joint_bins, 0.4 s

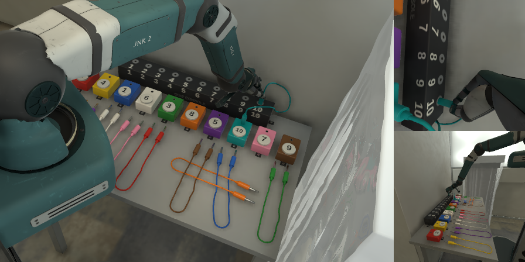R joints -13 90 62 -28 -59, 763 143 826, 59 -39 -71, 56 83 1, 0, tips 15 36 124, 17 55 126, 6 44 67. Torso joints 831. Base. Camera -12 -411 1653, 46 48 -75, 79 -60 9

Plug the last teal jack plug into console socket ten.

123 96 182 107 128 34 128 125 128 127 133 127 128 128 131 128 128 128 128
